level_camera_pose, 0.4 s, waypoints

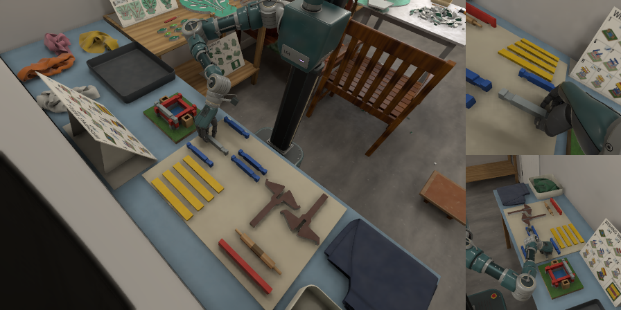R -50 805 646, 15 98 -15, -69 0 -72, 12, tips 15 28 124, 15 66 126, 7 44 74, -10 40 66, -21 39 60. Base. Camera 835, 5 82 57, 100 -6 0
R488701411515598485431500428012t500500500i500500500m500500500r500500500l500500500 B500500500

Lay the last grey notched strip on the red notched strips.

R488701411515598485431500428004t500505500i501493500m500500499
